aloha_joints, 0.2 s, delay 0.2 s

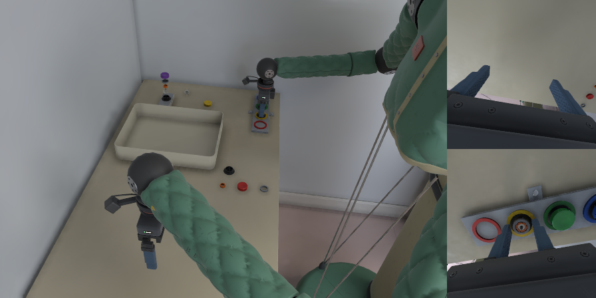R joints -16 45 0 110 43 -88 14, 495 -526 837, 0 0 -100, 0 -100 0, 38. L joints 47 57 -54 108 68 -94 43, 716 368 1075, 0 0 -100, 0 -100 0, 110. Torso joints 916. Base. Camera 543 867 1803, 6 -75 -65, -99 -12 4
[0.818, 0.995, -0.944, 1.878, 1.194, -1.645, 0.742, 1.00, -0.283, 0.783, 0.003, 1.926, 0.749, -1.539, 0.242, 0.35, 0.916, 0.000, 0.000, 0.000]

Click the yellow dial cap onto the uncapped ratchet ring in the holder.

[0.818, 0.996, -0.944, 1.879, 1.194, -1.645, 0.742, 1.00, -0.286, 0.785, 0.014, 1.940, 0.753, -1.551, 0.246, 0.35, 0.916, 0.000, 0.000, 0.000]
